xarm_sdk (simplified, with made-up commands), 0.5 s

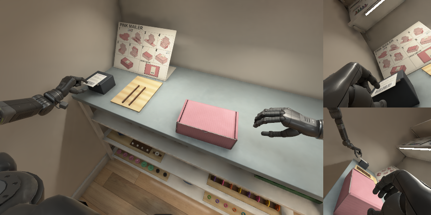R 499 -173 989, 10 61 -79, 12 78 62, 30, tips 15 24 124, 21 69 126, 4 69 125, -12 70 122, -27 72 109. L 503 662 940, 77 -5 -64, -64 -7 -76, 14, tips 15 -26 125, 15 -67 126, 7 -44 74, -10 -40 66, -21 -39 59. Base. Head 23 44. Camera 78 33 1412, 65 28 -71, 38 -92 -1
right.set_servo_cartesian([499.1, -172.6, 988.6, 142.0, 0.1, 170.9])
right.set_gripper_position(263)
right.move_thumb(15.0, 24.5, 124.1)
right.move_index(21.1, 69.4, 125.6)
right.move_middle(4.1, 68.9, 124.8)
right.move_ring(-12.3, 69.8, 121.6)
right.move_little(-27.3, 71.9, 109.3)
left.set_servo_cartesian([502.5, 662.0, 940.3, -130.1, -5.1, -89.7])
left.set_gripper_position(126)
left.move_thumb(14.8, -26.2, 124.6)
left.move_index(15.3, -67.3, 125.7)
left.move_middle(6.6, -43.7, 73.9)
left.move_ring(-9.6, -40.1, 65.8)
left.move_little(-21.4, -39.1, 59.3)
base.move(0.0, 0.0, 0.0)
head.move(22.7, 44.1)

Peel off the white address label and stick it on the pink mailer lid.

right.set_servo_cartesian([499.3, -172.6, 988.5, 141.9, 0.1, 170.9])
right.set_gripper_position(268)
right.move_thumb(15.1, 24.2, 124.2)
right.move_index(21.1, 69.7, 125.0)
right.move_middle(4.1, 68.8, 124.8)
right.move_ring(-12.3, 69.8, 121.7)
right.move_little(-27.4, 72.2, 109.3)
left.set_servo_cartesian([526.7, 661.8, 938.1, -130.1, -5.0, -89.6])
left.set_gripper_position(123)
left.move_thumb(14.8, -26.2, 123.9)
left.move_index(15.0, -66.9, 124.9)
left.move_ring(-9.6, -40.1, 65.9)
left.move_little(-21.3, -39.1, 59.4)
